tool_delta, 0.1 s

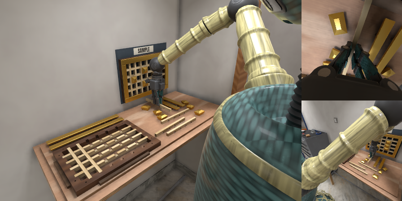R 28 465 1022, 0 100 0, 76 0 65, 11. Camera 533, -1 41 91, 100 3 0

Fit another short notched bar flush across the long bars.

R491473480500500500489
